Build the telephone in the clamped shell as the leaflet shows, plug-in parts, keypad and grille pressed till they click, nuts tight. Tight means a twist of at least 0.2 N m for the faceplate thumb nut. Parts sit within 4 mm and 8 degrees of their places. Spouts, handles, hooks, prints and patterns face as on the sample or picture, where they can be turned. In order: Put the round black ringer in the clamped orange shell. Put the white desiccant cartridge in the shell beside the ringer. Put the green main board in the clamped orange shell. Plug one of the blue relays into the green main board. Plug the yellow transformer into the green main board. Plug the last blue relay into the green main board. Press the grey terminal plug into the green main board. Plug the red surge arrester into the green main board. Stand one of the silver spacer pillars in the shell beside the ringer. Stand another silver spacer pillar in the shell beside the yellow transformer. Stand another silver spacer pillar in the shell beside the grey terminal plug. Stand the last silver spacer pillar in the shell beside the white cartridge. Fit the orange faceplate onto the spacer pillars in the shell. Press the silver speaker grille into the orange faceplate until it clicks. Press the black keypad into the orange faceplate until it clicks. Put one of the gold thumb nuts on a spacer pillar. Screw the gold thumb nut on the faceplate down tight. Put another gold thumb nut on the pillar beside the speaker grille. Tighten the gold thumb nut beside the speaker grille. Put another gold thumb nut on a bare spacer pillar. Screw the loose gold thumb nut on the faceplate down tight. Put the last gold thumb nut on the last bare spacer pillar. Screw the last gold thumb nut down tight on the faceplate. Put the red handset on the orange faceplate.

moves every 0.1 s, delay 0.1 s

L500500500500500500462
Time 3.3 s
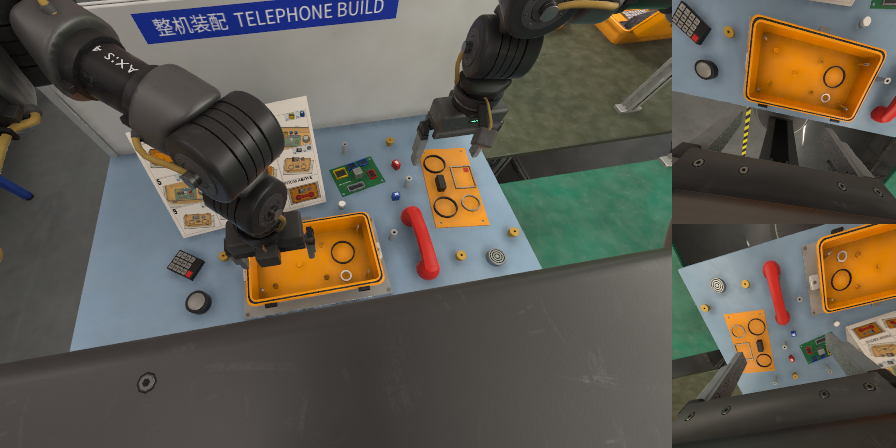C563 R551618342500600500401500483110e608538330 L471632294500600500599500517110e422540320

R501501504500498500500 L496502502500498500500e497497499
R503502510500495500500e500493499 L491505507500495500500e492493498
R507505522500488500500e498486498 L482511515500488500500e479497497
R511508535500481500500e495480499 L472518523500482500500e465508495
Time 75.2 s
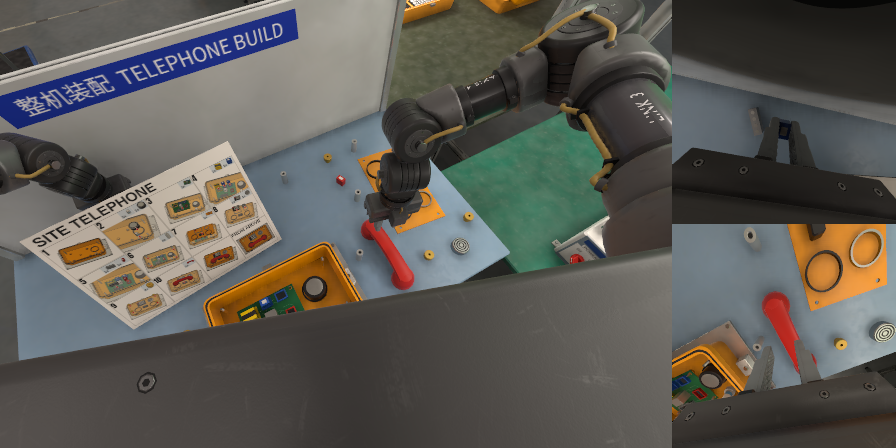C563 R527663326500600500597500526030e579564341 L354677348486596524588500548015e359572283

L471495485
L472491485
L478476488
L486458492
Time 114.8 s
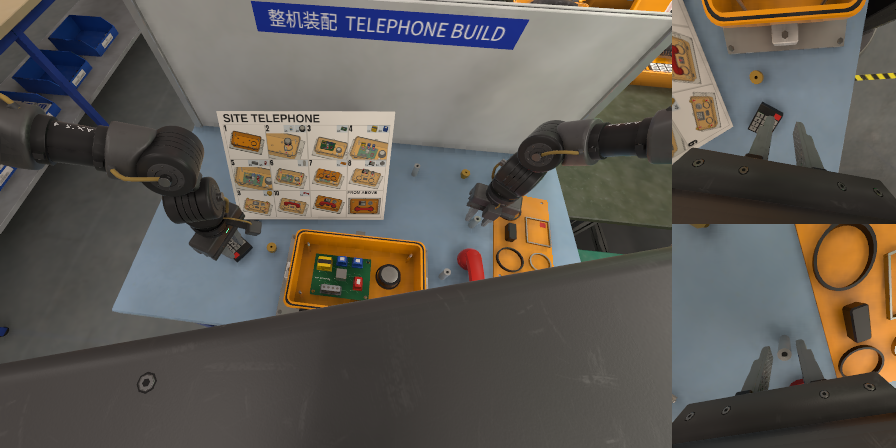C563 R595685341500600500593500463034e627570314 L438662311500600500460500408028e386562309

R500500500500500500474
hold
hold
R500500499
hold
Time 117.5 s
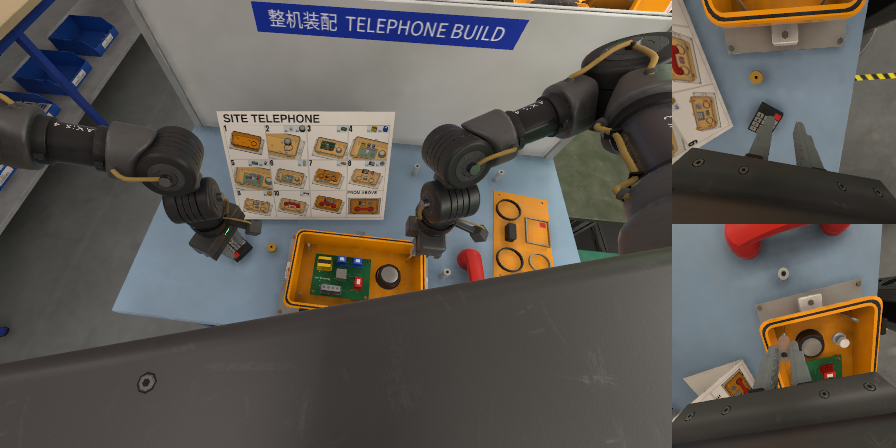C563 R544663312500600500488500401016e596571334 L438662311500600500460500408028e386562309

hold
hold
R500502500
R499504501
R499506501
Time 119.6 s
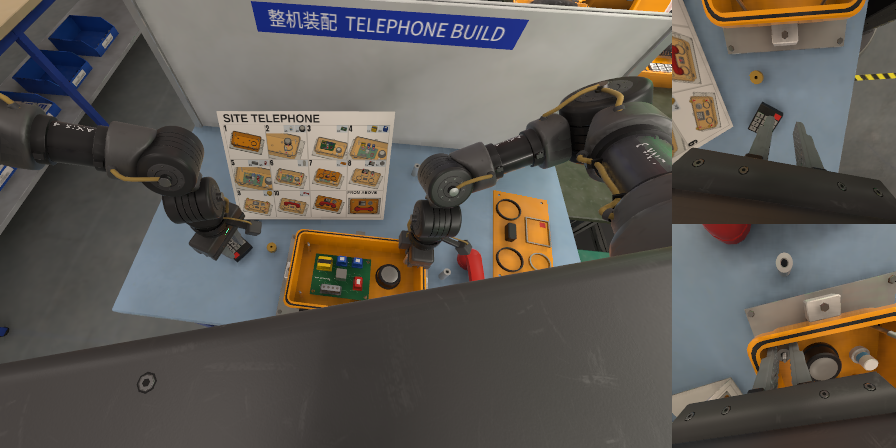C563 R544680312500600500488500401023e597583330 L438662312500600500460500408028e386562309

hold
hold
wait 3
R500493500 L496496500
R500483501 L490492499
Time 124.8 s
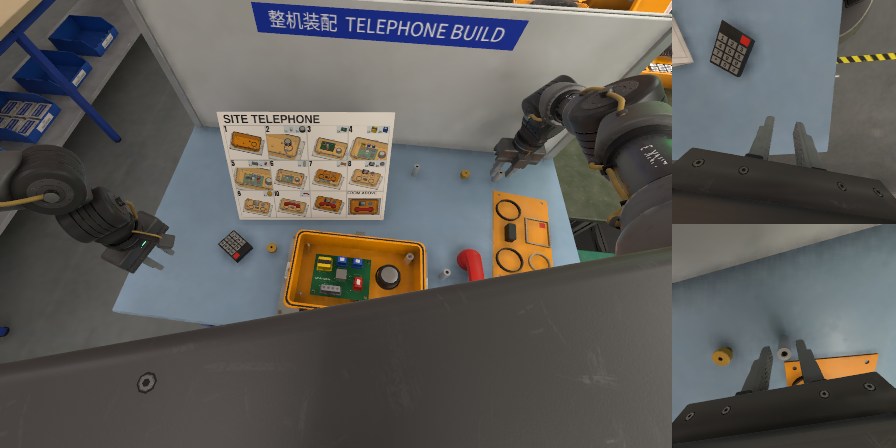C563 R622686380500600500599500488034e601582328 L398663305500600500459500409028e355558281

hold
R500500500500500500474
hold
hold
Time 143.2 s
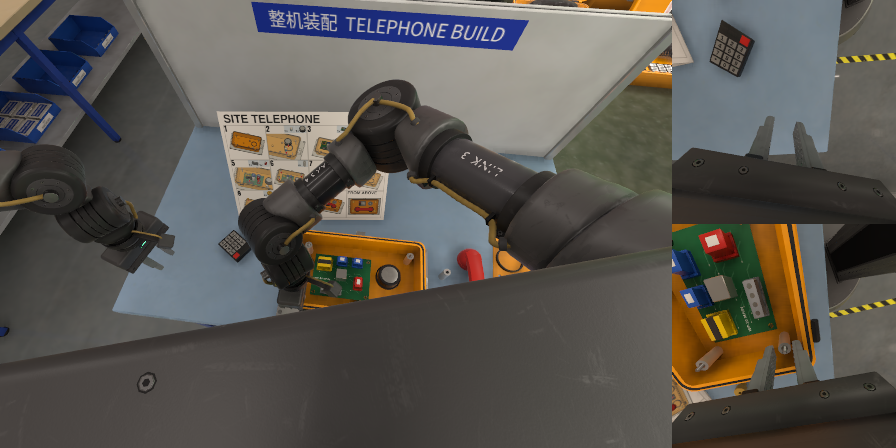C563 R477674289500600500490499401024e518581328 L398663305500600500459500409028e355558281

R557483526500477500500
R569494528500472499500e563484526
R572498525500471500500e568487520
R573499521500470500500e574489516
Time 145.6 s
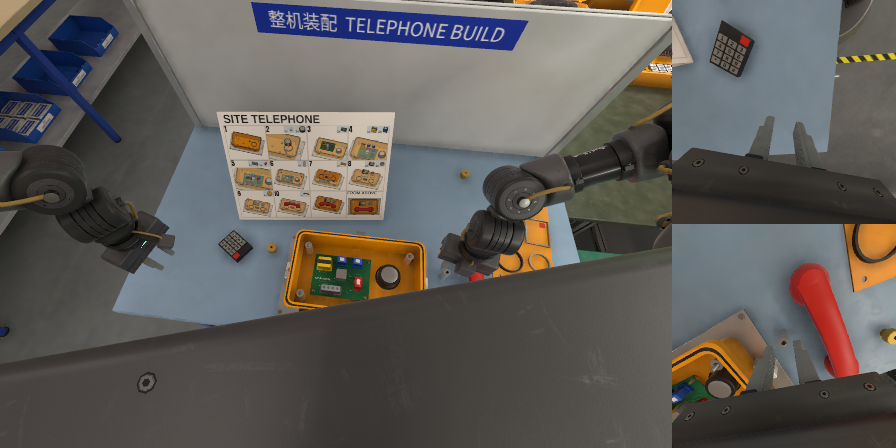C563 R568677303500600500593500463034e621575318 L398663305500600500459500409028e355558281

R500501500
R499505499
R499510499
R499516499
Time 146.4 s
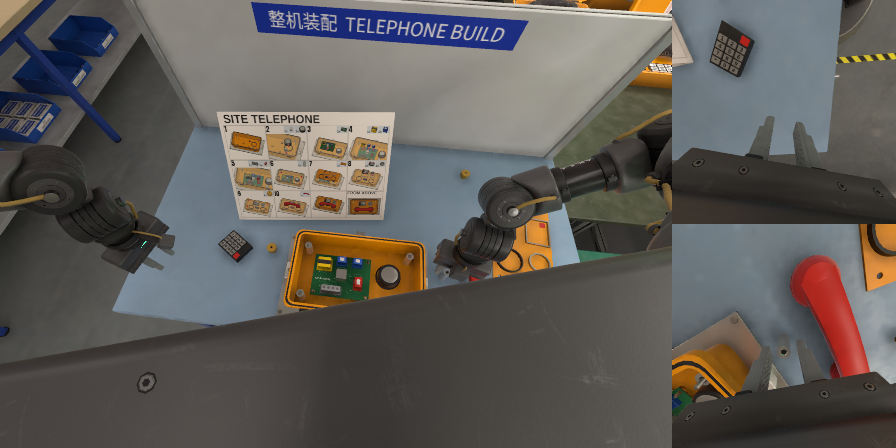C563 R568685303500600500593500463034e620580316 L398663305500600500459500409028e355558281

hold
R500500500
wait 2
R500500500500500499474
hold
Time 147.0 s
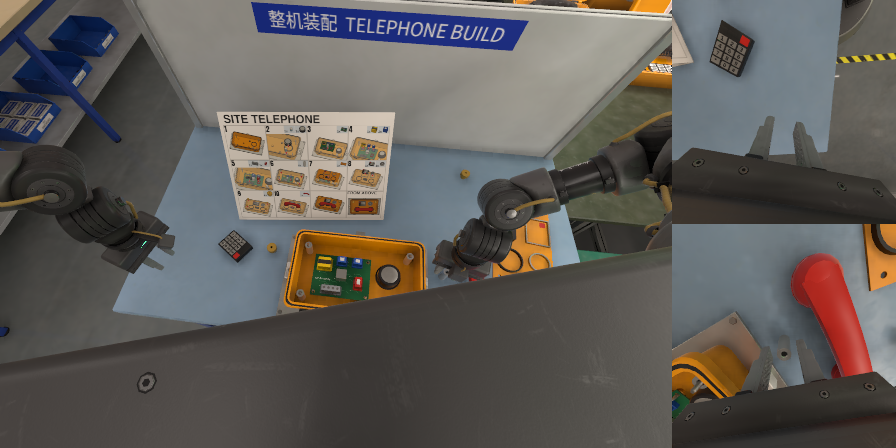C563 R568686303500600500593500463034e619581316 L398663305500600500459500409028e355558281

R500500500
hold
hold
hold
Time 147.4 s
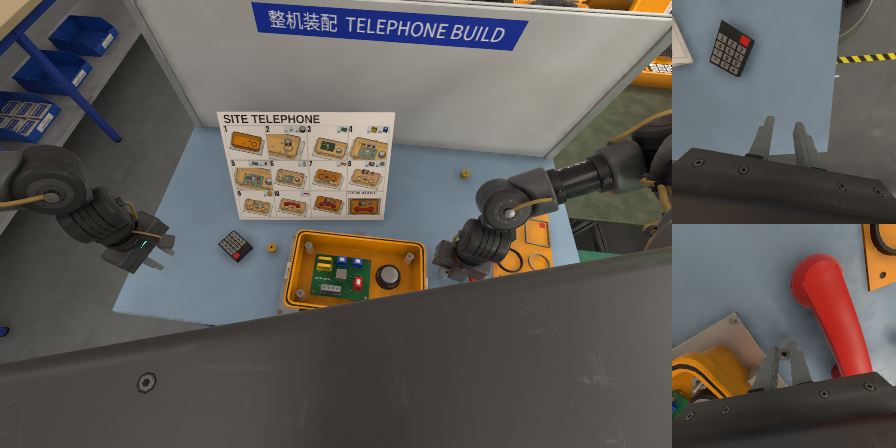C563 R568686303501600500593500463016e619581317 L398663305500600500459500409028e355558281

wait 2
R500494500
R500485500
R497471500500501500500
R493460499499504500500e492475515
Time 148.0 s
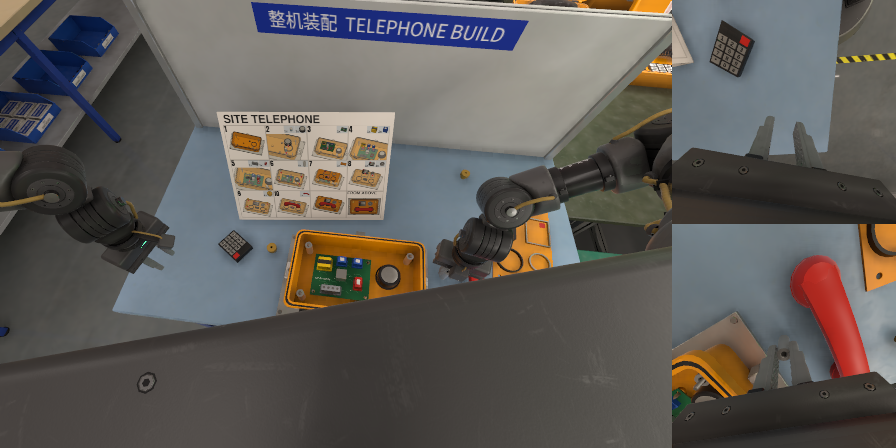C563 R568682303501600500593500463016e619578318 L398663305500600500459500409028e355558281

R483450499499510499500
R472447499499516499500
R457454500500523499500
R446466500500530499500e420477546
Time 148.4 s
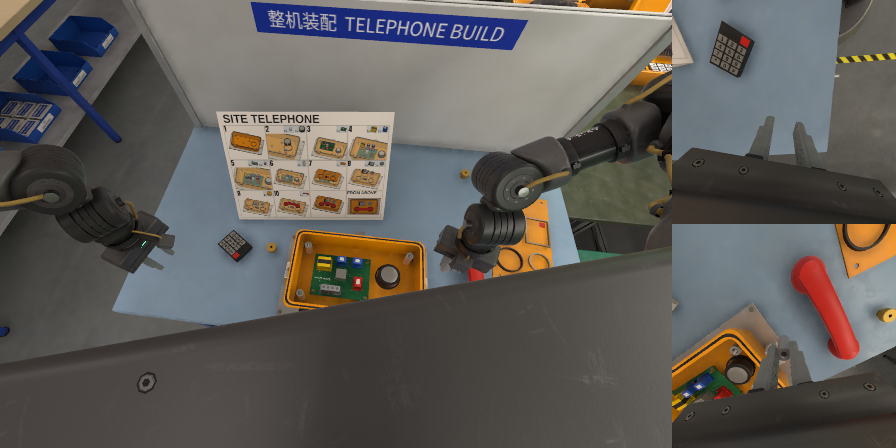C563 R560663303500600500586500449016e607567330 L398663305500600500459500409028e355558281

R438481499500535499500e408484541
R436491499500537500500e411490528
R439498498500535500500e421495517
R445499498500532501500
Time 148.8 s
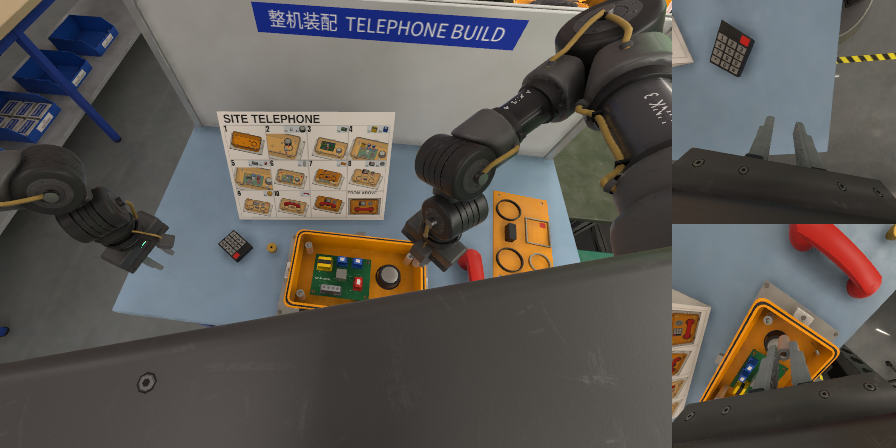C563 R537656303501600500555500417016e573562342 L399663305500600500459500409028e355558281

R455500499500527501500
R464500500500522501500
R475501500500515500500
R483501500500510500500
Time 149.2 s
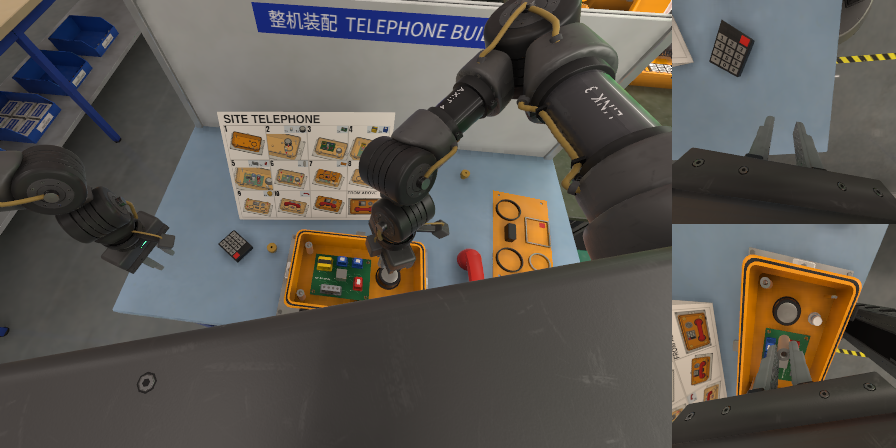C563 R520657303500600500524500403016e557562343 L398663305500600500459500409028e355558281

R492501500
hold
hold
hold
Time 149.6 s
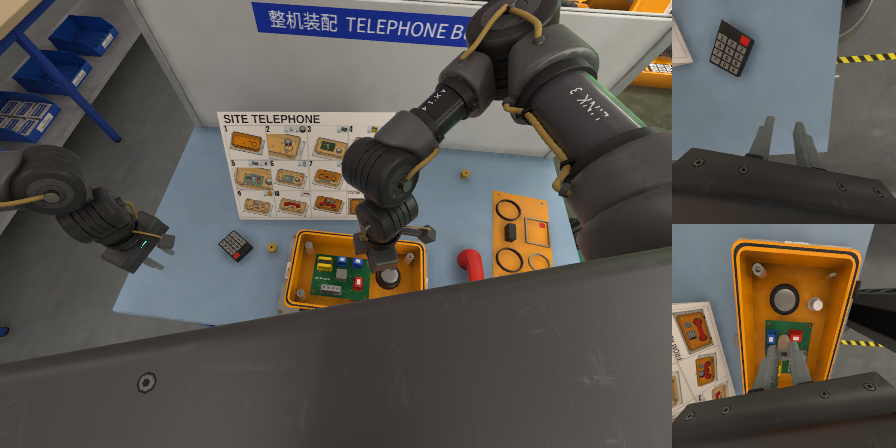C563 R517657302501600500518500402016e555563343 L398663305500600500459500409028e355558281

hold
B500500499
B497500490
B492500474
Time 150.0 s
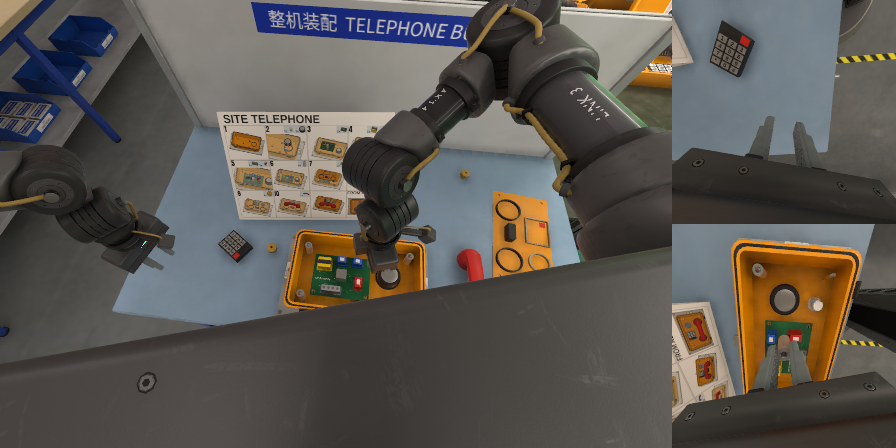C563 R517657302501600500518500402016e555563343 L398663305500600500459500409028e355558281

L502499500 B487501455
R503499498 B483501443
R504500498500501501500 L504498500 B481501437
R502500499 B482501438
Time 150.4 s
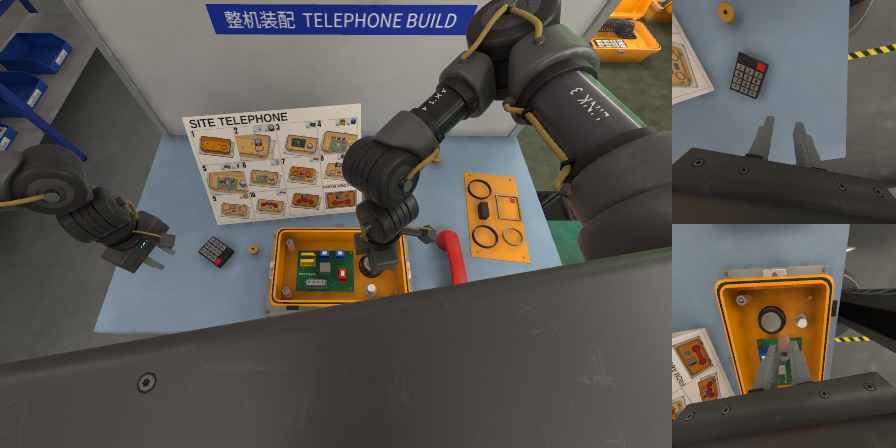C563 R517657302501600500518500402016e552563345 L399663305500600500459500409028e353558279

B484501443
B487501456
L498501500 B492500474
hold
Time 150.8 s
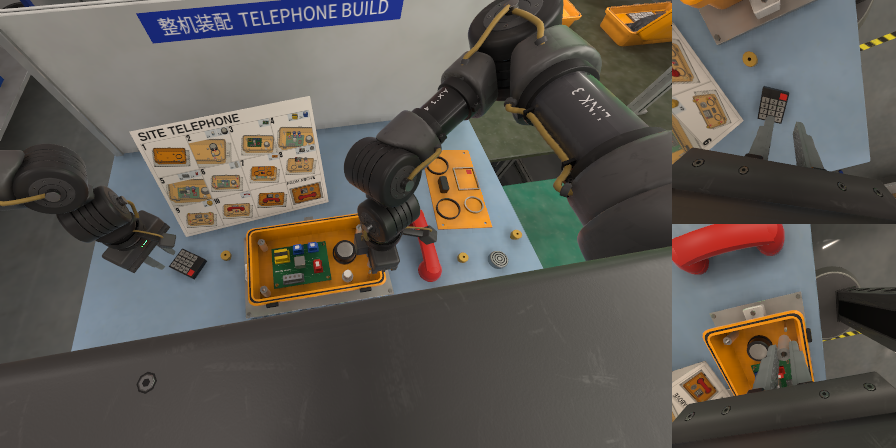C563 R517657302500600500518500402016e554563344 L399663305500600500459500409028e354558281

R498500501500499499500 L498501499
R498500501 L498501500
hold
hold
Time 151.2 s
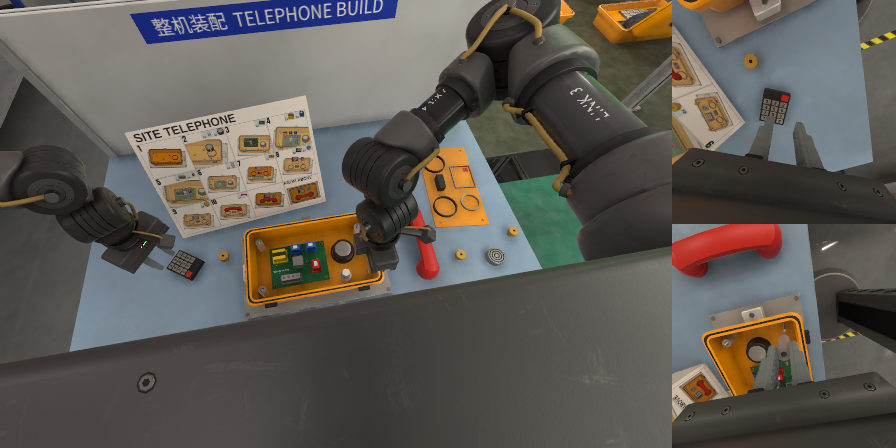C563 R517657302501600500518500402016e555563342 L399663305500600500459500409028e355558281

hold
R502506499
R501513500500501501500
R501516500
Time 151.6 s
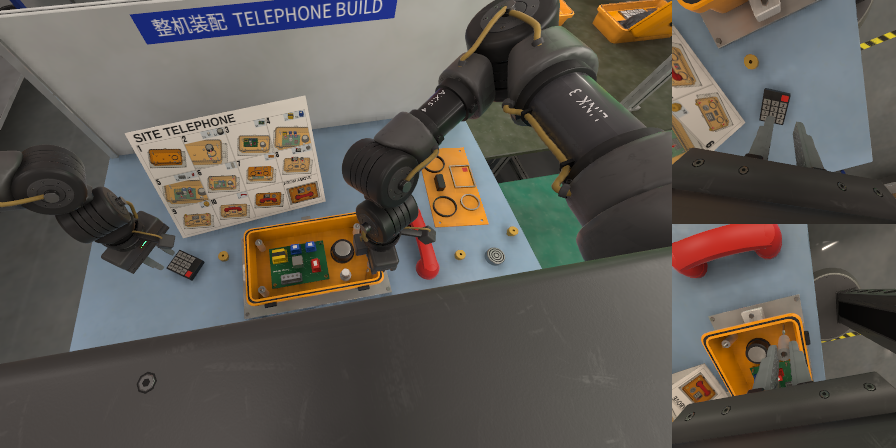C563 R517659302500600500518500402016e555565342 L398663305500600500459500409028e355558281

R501514500
R501509500
R500505500
R500502500
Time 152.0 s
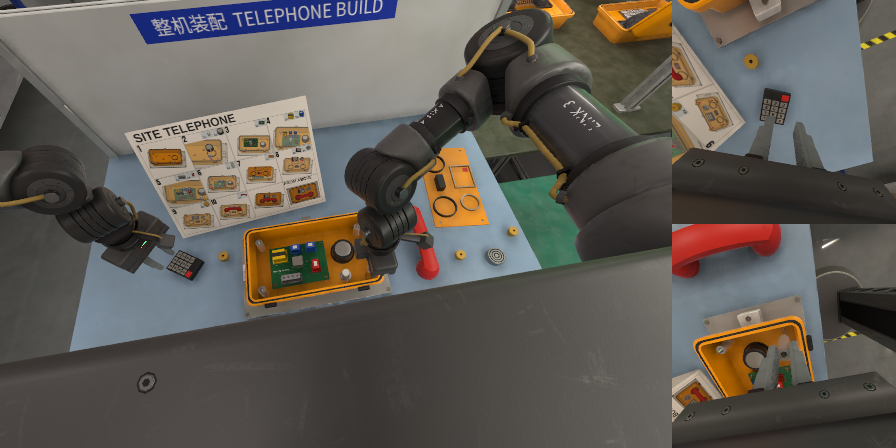C563 R517663302500600500518500402016e557569342 L398663305500600500459500409028e355558281

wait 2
R500500500
hold
R499501500
R498502500
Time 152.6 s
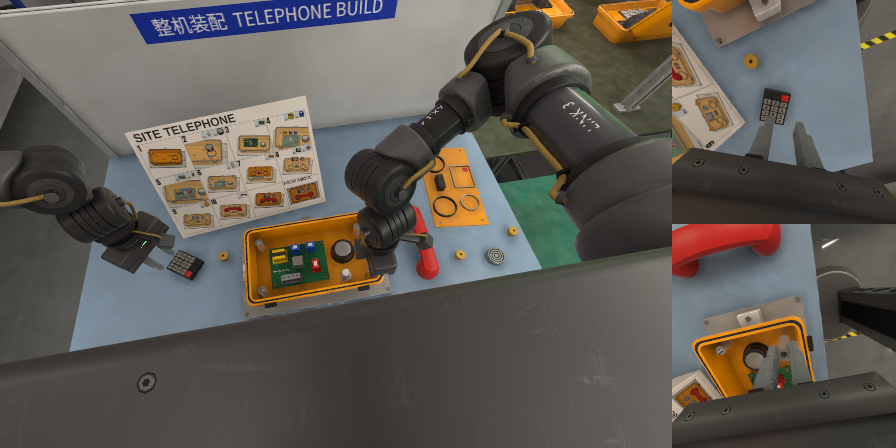C563 R517664302500600500518500402016e557569342 L398663305500600500459500409028e355558281

R498504500
R498507500501500500500
R498509500
R499509500
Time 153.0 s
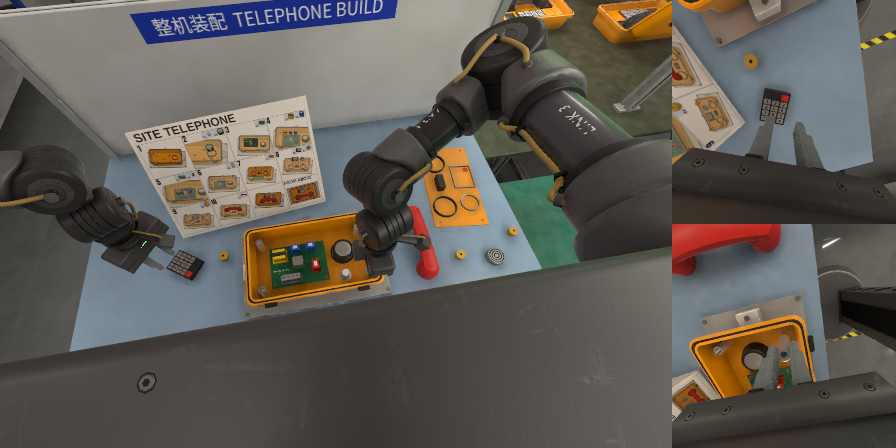C563 R517666302500600500518500402016e556571341 L398663305500600500459500409028e355558281

R500511500
R500514500
R500518500
R500521500
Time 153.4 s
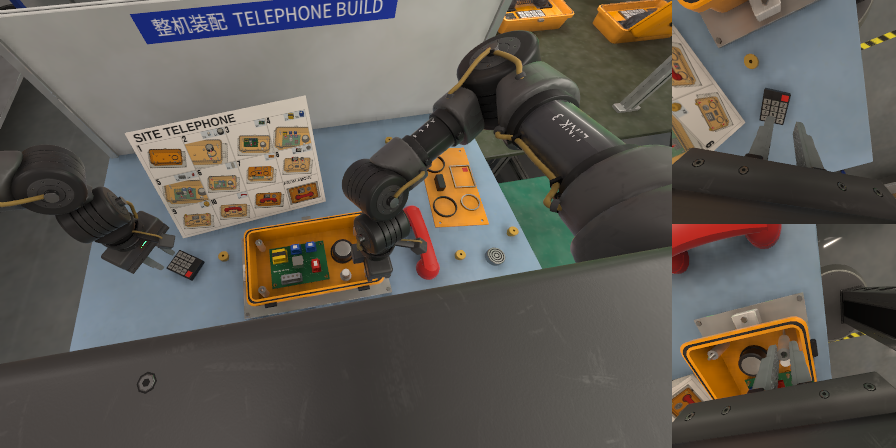C563 R516671302500600500518500402016e557576340 L398663305500600500459500409028e355558281

R500521500
R500519500
R500515500
R500512500
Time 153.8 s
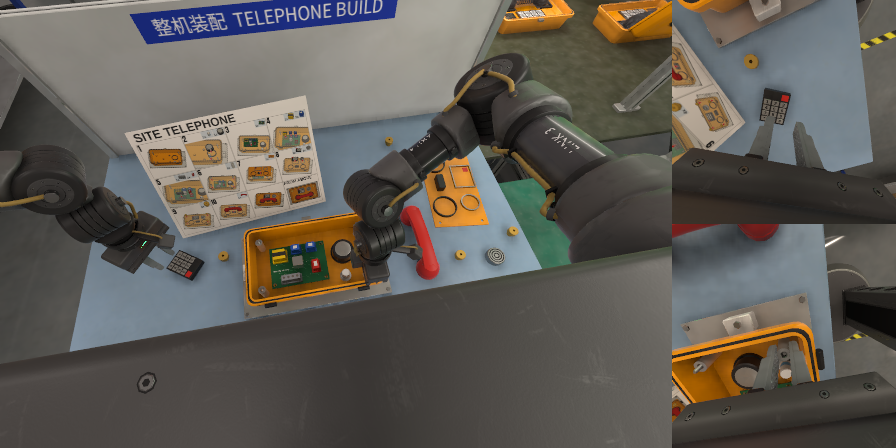C563 R516679302500600500518500402016e558582338 L398663305500600500459500409028e355558281

R500507500
R500504500
hold
hold
R500501500500500500510
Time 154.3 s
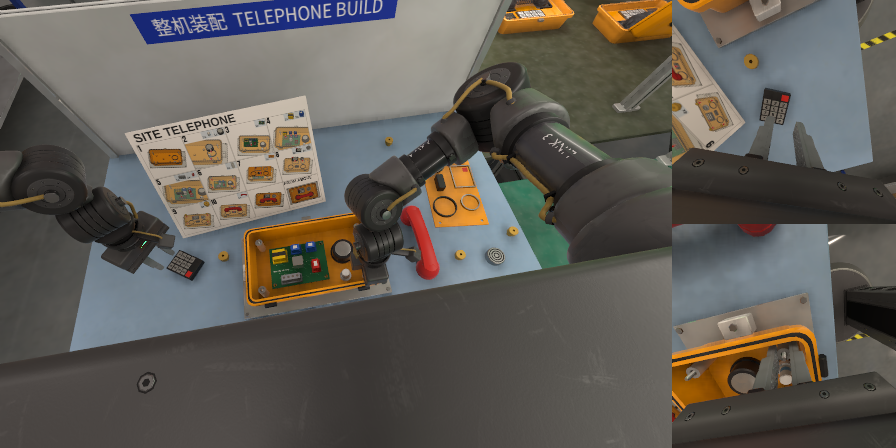C563 R516681302500600501518500402016e559584338 L398663305500600500459500409028e355558281

R500500500500500500508
hold
hold
hold
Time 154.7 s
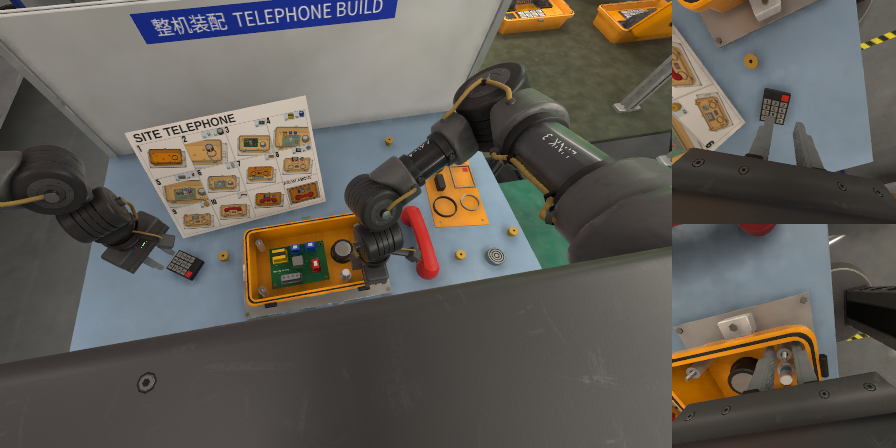C563 R516681302500600500518500402024e559584338 L398663305500600500459500409028e355558281

hold
R501493500
R501483501500499500500e498484506
R502470506500497500500e499472509
R505463514500494500500e507463511
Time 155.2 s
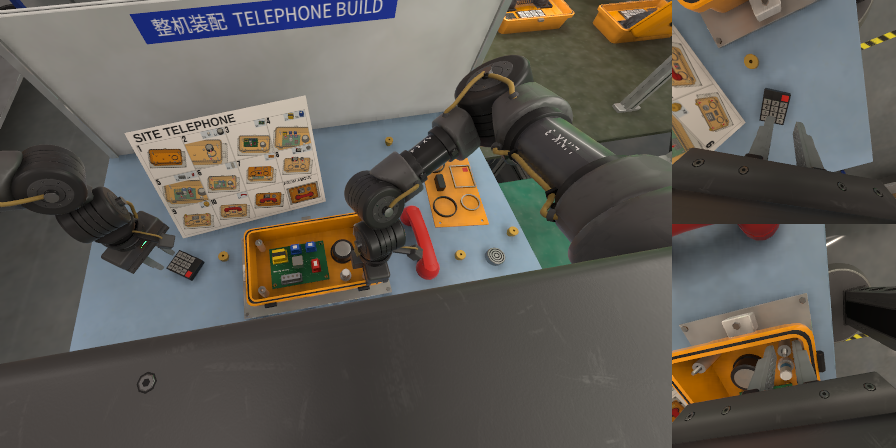C563 R517675303500600501519501402024e558578339 L398663305500600500459500409028e355558281

R513469532500486500500
R522480550500477500500
R529492561499472500500
R533497564500470501500
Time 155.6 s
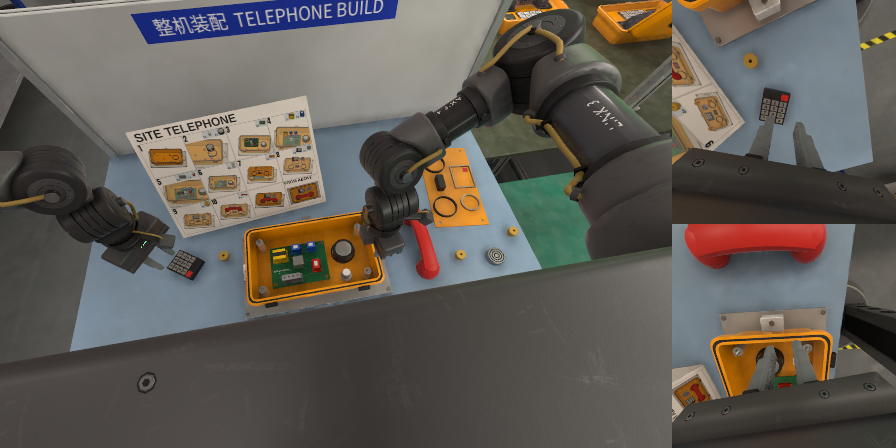C563 R524666320500600500544500410024e572566342 L399663305500600500459500409028e355558281

R536499562500469501500e543479495
R539499560501468500500e536481494
R541499558501468500500e532483493
R543500555501469500500e532491491
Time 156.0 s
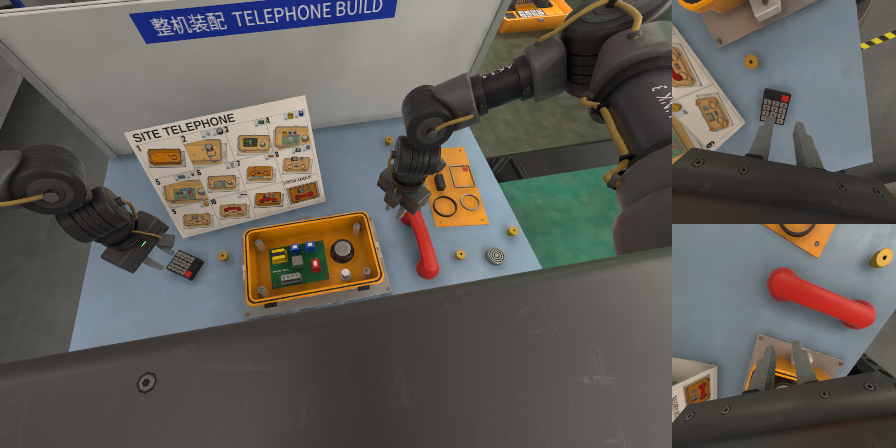C563 R538666343500600500576500435024e587559339 L399663305500600500459500409028e355558281

R547500553501469500500e530497490
R551501551500469500500e525500491
R553502547500469500500e522503491
R554506544501469500500
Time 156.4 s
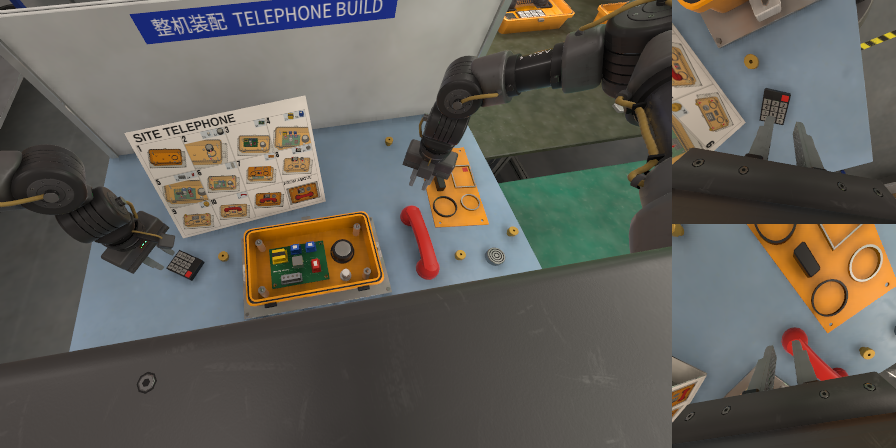C563 R554666360499600499594500465024e595558336 L398663305500600500459500409028e355558281

R550513538501472500500
R545520533501476499500e502516496
R532526522501483499500
R520529513501489500500
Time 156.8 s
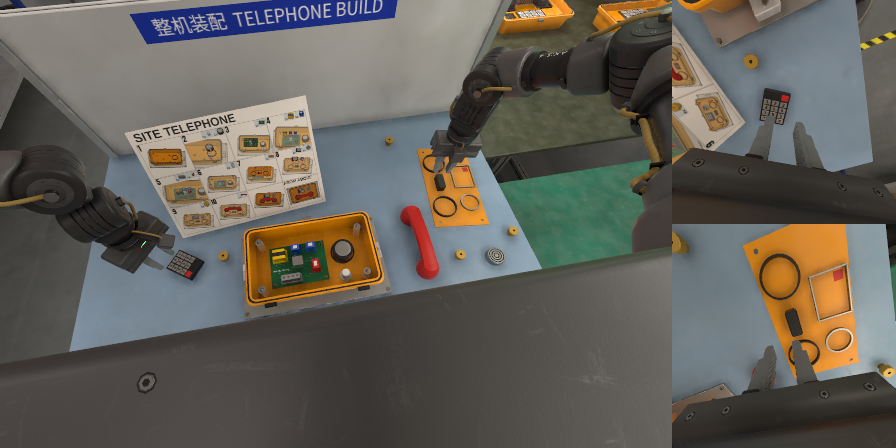C563 R574672374500600499600500499024e599561335 L398663305500600500459500409028e355558281

R509525505
R503518501
R500509500
R499504500
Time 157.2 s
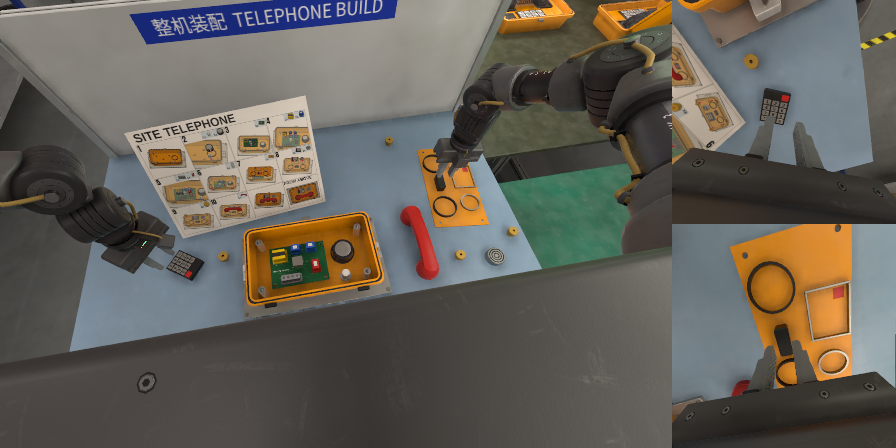C563 R577681376499600499600501506024e597569334 L398663305500600500459500409028e355558281

hold
hold
hold
R500500499500500500512
hold
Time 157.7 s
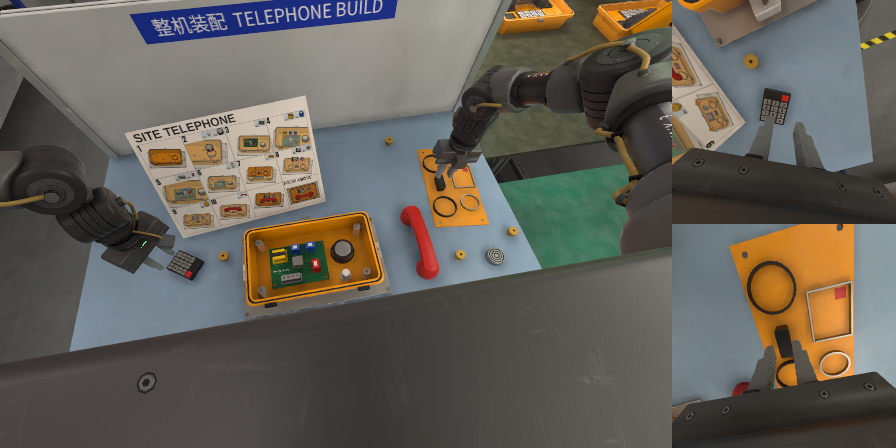C563 R577681377499600500600501506024e597570334 L398663305500600500459500409028e355558281

hold
hold
R500501500
R499504499
R499510498500500499500
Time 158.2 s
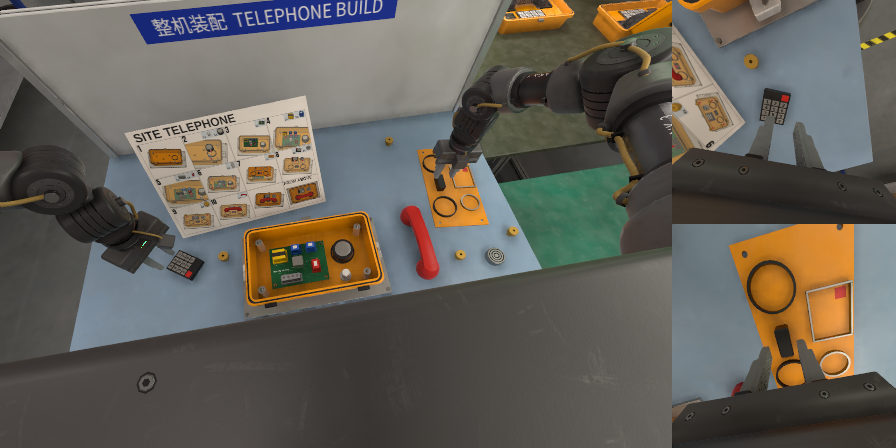C563 R577682377499600500600501506036e596570334 L398663305500600500459500409028e355558281

R499516498
R500519498
R500518499
R500515499
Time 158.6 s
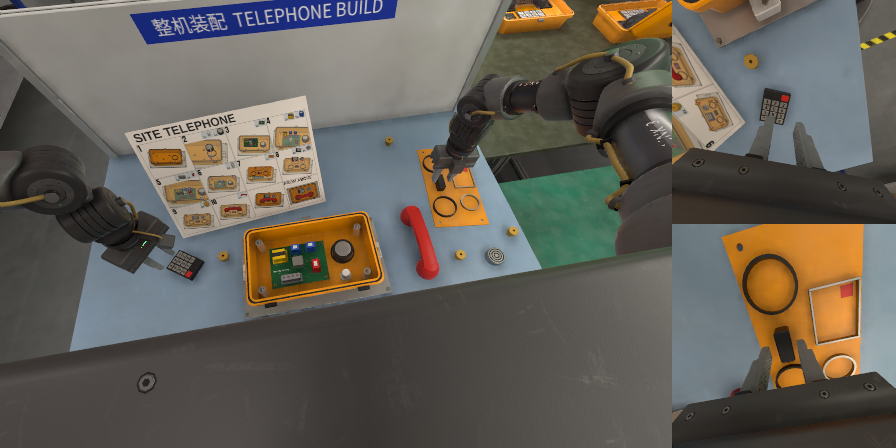C563 R577688376500600500600500506036e594575334 L398663305500600500459500409028e355558281

R500510500
R500506500
hold
hold
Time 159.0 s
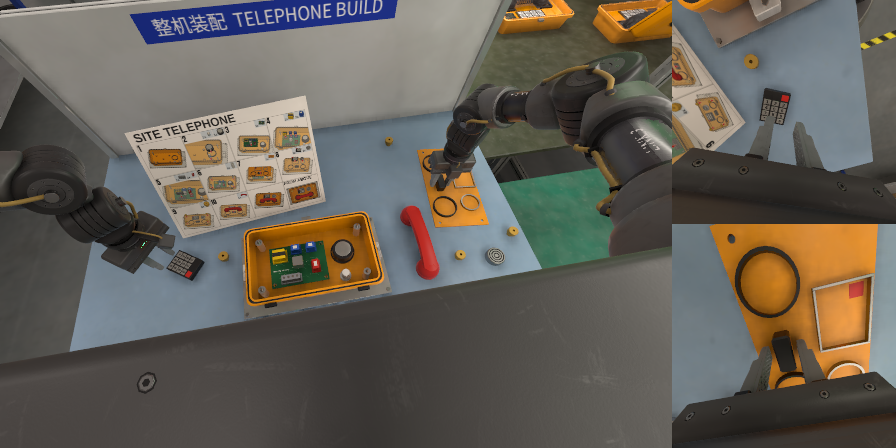C563 R577691376500600500600500506036e592578334 L398663305500600500459500409028e355558281

hold
R500499500500499500473
hold
hold
hold
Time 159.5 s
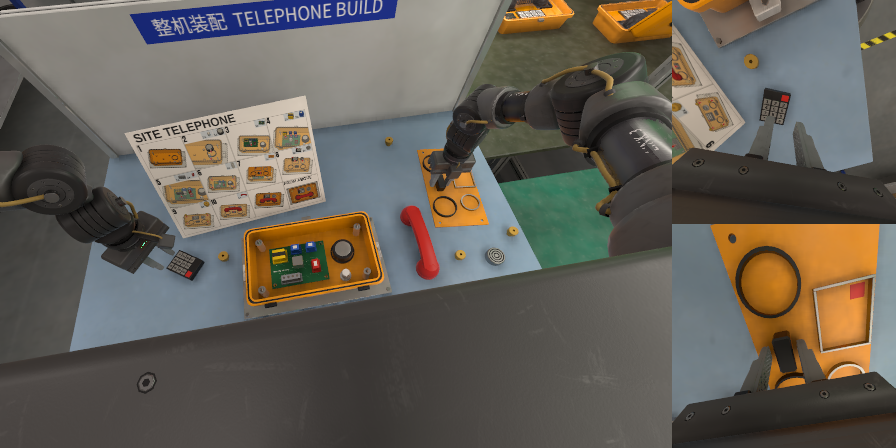C563 R577691376500600500600500507036e592578334 L398663305500600500459500409028e355558281

hold
hold
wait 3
R499493499
R498483498500499500500
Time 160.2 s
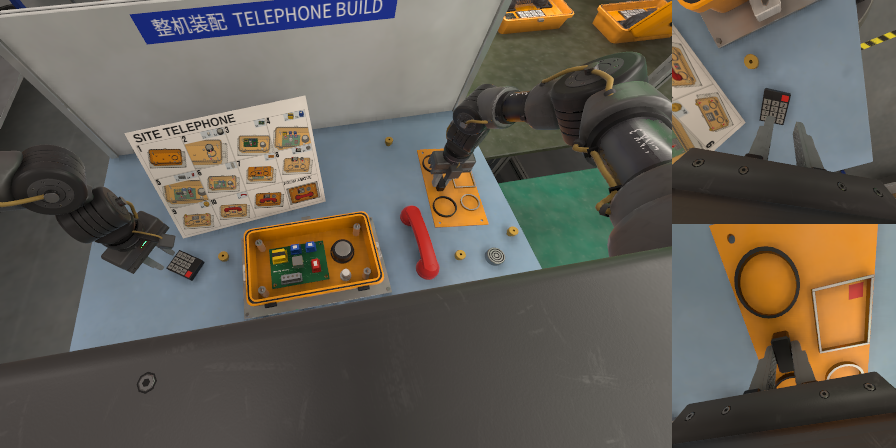C563 R577691375500600500600500507022e592577334 L398663305500600500459500409028e355558281

R493469494501496500500
R485458487500492500500
R471457476500485499500
R460462466499479499500
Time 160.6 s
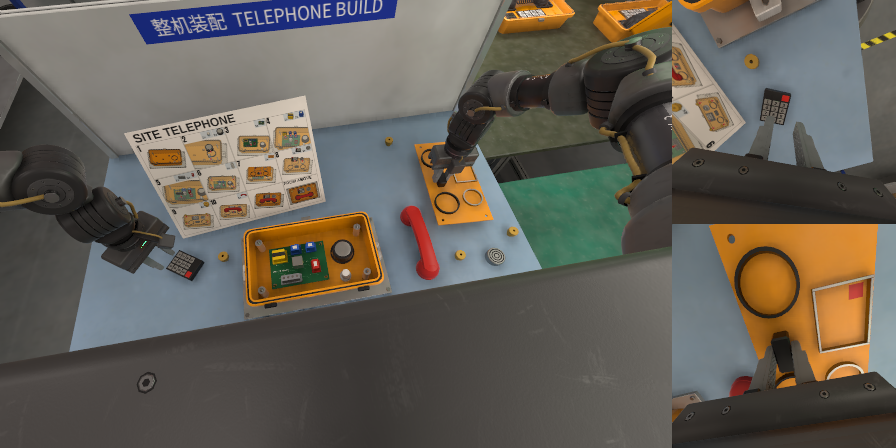C563 R573679372500600500599500514022e597569334 L398663305500600500459500409028e355558281

R451472460499474499500e500484502
R447480458499473500500e489492506
R446488457500472500500e479497509
R445493455500472500500e469498512
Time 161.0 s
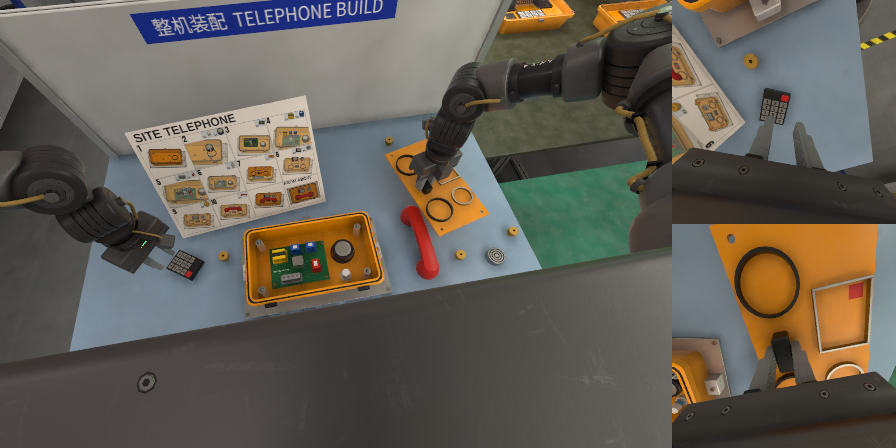C563 R552669355501600500586499551022e596561336 L398663305500600500459500409028e355558281

R445496456500472500500e462500513
R445498455499471500500
R446498456500471500500
R445499455500472500500
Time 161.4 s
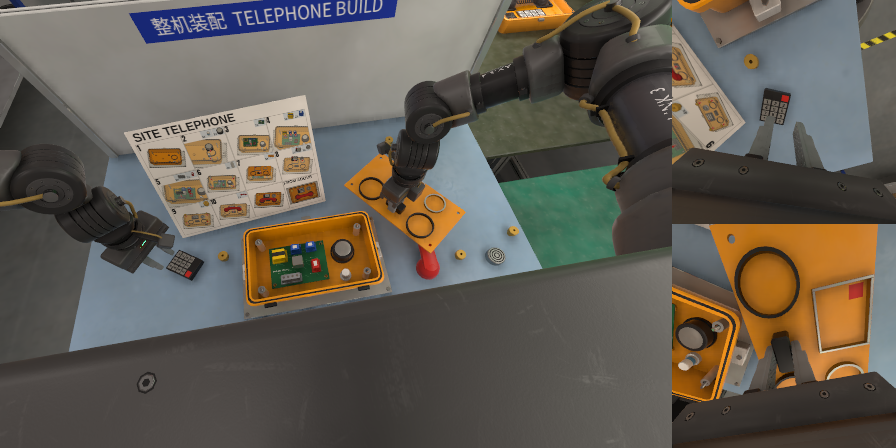C563 R533668341500600500565500576022e585561340 L398663305500600500459500409028e355558281

R445499456500472500500
R446499456500472499500
R446499456500472499500e432505499
R446499456500472500500e431505494
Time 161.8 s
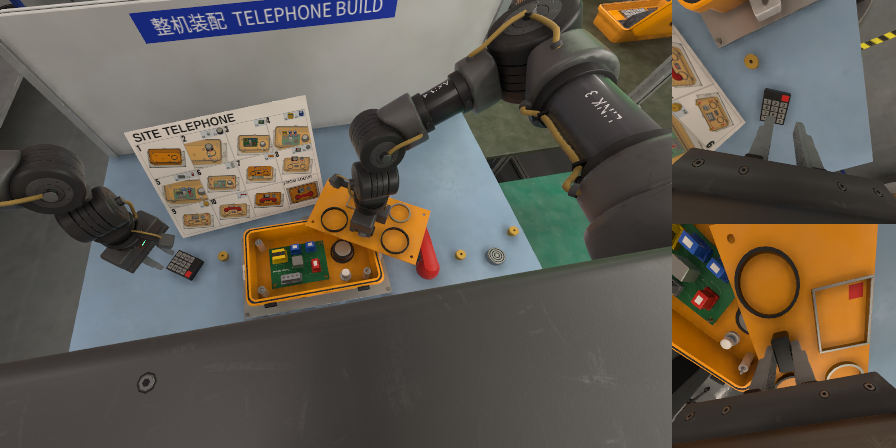C563 R509668322501600500527499596022e556565342 L398663305500600500459500409028e355558281

R449499459500474500500e435504490
R453499462500476500500e440504487
R461499468500480500500e450504486
R469499475500483500500e461503487
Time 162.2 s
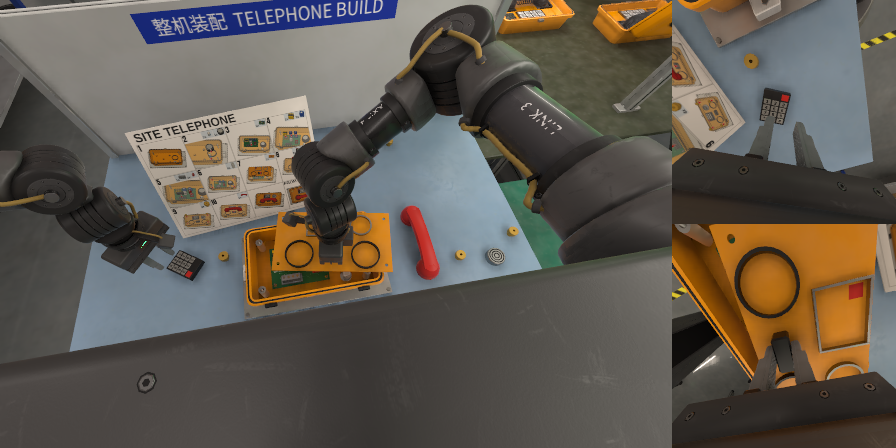C563 R493668308501600500497500600022e538566339 L399663305500600500459500409028e355558281

R478499482500488501500e473501490
R486499489500492501500
R494501495
R498501499501499500500
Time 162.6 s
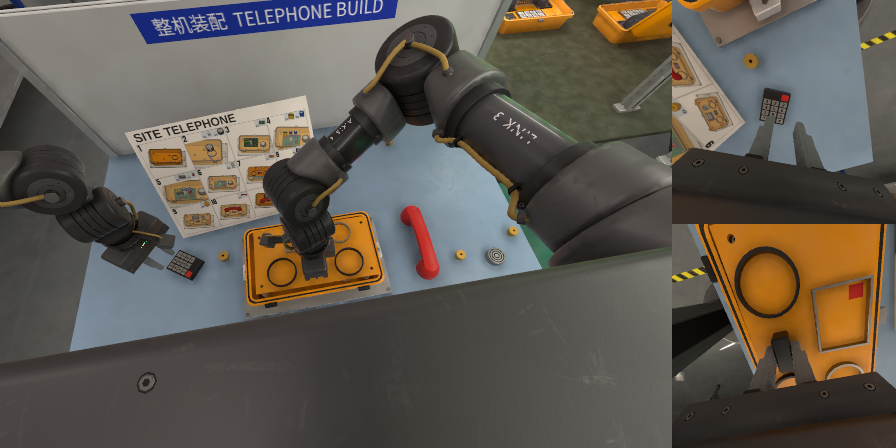C563 R485668302500600500482500598022e526567335 L399663305500600500459500409028e355558281

R500501500
hold
hold
hold
R500499502500500500500
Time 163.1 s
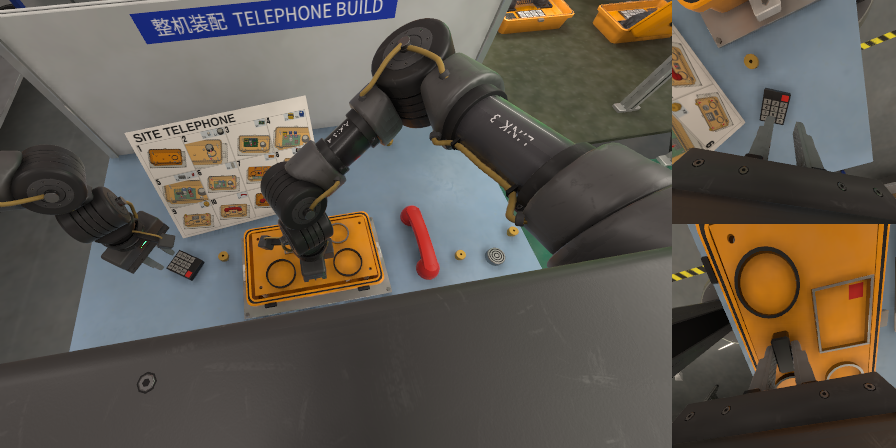C563 R485669302500600500482500598022e525568335 L399663305500600500459500409028e355558281

R499499503499501499500
R499499504
R499499504499502499500
R500499502500501499500
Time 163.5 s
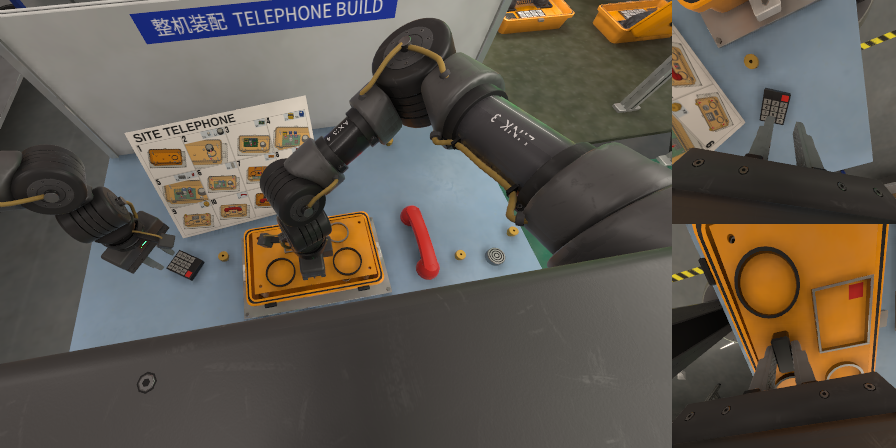C563 R484669303501600499483501598022e525568335 L398663305500600500459500409028e355558281

R500499501
hold
R500499500
hold
